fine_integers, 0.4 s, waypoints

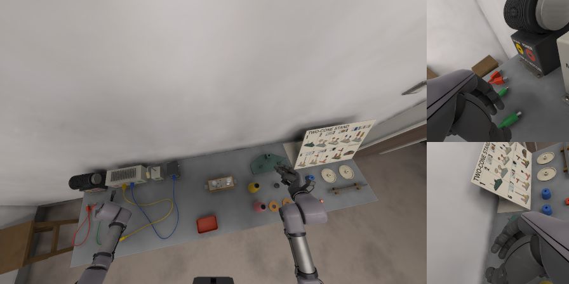R 392 -306 285, 73 54 -43, 28 -80 -53, 22, tips 15 28 124, 22 66 125, 5 65 125, -11 40 66, -27 38 59. L 223 599 34, 8 8 -99, 16 -98 -7, 29, tips 15 -25 124, 22 -69 125, 5 -69 125, -11 -40 66, -27 -38 60. Base. Head 0 65. Camera 221 1 938, 42 0 -91, 0 -100 0
39168,-30570,28522,-22280,-70,-11343,2200,1499,2845,12398,2215,6577,12489,500,6511,12503,-1127,3965,6563,-2706,3767,5926,22270,59918,3406,-30565,-2432,-1304,2927,1521,-2454,12435,2242,-6881,12538,500,-6881,12530,-1131,-4009,6594,-2704,-3761,5965,0,0,0,4,11357

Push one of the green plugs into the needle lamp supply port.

39170,-30685,28549,-22293,-69,-11350,2170,1505,2777,12397,2209,6620,12524,500,6505,12506,-1151,3982,6540,-2742,3784,5861,22454,60173,1319,-30857,-2492,-1327,2892,1530,-2443,12435,2246,-6927,12474,500,-6837,12535,-1133,-3932,6602,-2703,-3758,5899,-9,16,0,-9,11355
